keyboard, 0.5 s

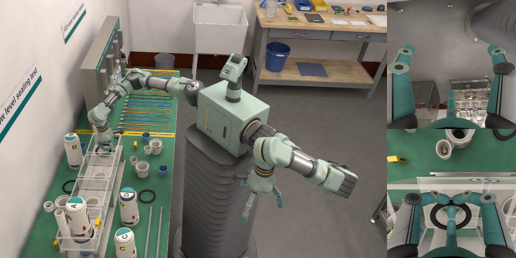R -382 1287 1385, 21 98 0, -49 11 -86, 11, tips 0 -13 132, 11 5 132, -14 8 132. L 253 921 757, 0 100 0, -43 0 90, 142, tips 0 82 147, 71 -41 147, -71 -41 147. Base. Camera 1447, 3 63 78, 100 -5 0

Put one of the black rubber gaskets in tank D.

R> d5 f17 w1 x11
